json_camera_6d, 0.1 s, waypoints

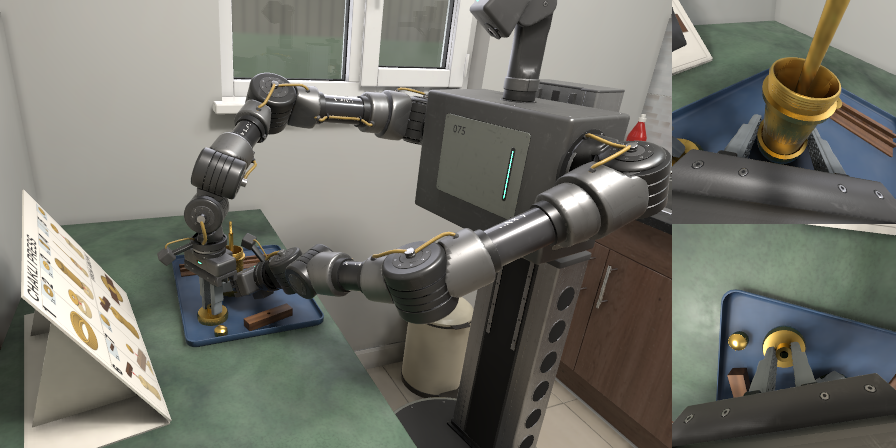R -255 167 988, -5 93 38, -76 -28 59, 21. L -238 132 1101, -72 19 66, 61 -27 74, 63. Camera 577, 5 -92 -38
{"right": {"position": [-0.255, 0.167, 0.988], "rotation": [-0.651, 0.252, -0.716, -0.757, -0.283, 0.589], "gripper": 0.021}, "left": {"position": [-0.238, 0.132, 1.101], "rotation": [-0.317, -0.945, -0.080, 0.613, -0.268, 0.743], "gripper": 0.063}}

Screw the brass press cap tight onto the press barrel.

{"right": {"position": [-0.256, 0.160, 0.985], "rotation": [-0.653, 0.251, -0.714, -0.755, -0.284, 0.591], "gripper": 0.014}, "left": {"position": [-0.238, 0.131, 1.101], "rotation": [-0.321, -0.944, -0.080, 0.610, -0.271, 0.745], "gripper": 0.053}}
